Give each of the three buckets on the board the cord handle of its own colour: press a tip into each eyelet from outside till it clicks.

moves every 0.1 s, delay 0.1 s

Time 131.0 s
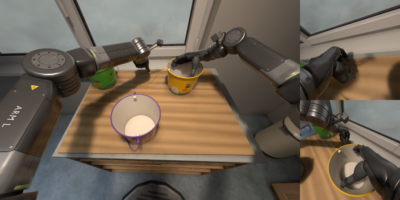C551 R539587359452582469445500584096t514487621i520622613m504619615r488622611l472616593e594555280 L493606394522597510542500409010t518471606i518435607m506457574r490459566l478461560e442544307 E509534

L499504500
hold
hold
hold
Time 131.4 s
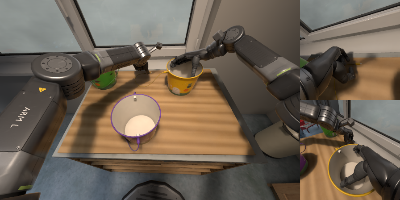C551 R539587359454582466441500580096t514487621i520622613m504620615r488622611l472616593e592555281 L493608395522597511544500410010t518471606i518435607m506457574r490459566l478461560e443545307 E509534

hold
hold
hold
hold
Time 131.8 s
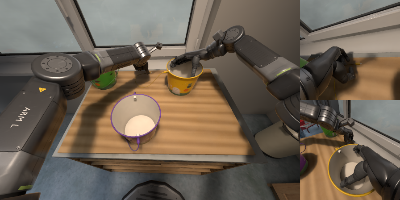C551 R539587359454582466440500580096t514487621i520622613m504620615r488622611l472616593e592555281 L493608395522597511544500410010t518471606i518435607m506457574r490459566l478461560e443545307 E509534

hold
hold
hold
L500498499501504500500
